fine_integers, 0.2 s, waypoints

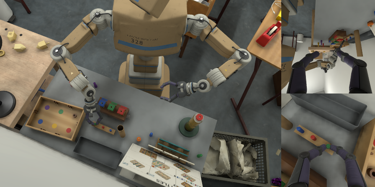R 560 -289 842, 55 9 -83, 17 -99 0, 7, tips 0 -12 145, 0 12 146. L 394 99 981, -1 -86 -52, 100 -1 0, 48, tips 0 32 146, 0 -32 146. Base. Camera 845 -23 2100, -36 0 -93, -5 100 2
56028,-28876,84153,-29508,-2505,-9028,674,0,-1181,14517,0,1154,14554,39397,9903,98112,16013,15944,-9059,4792,0,3243,14573,0,-3208,14618,0,0,0

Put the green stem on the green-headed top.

56010,-28801,85416,-29492,-2571,-9014,0,0,61,13958,0,-690,13690,39409,9909,98110,16015,15944,-9054,4823,0,3308,14576,0,-3241,14623,2,-1,2
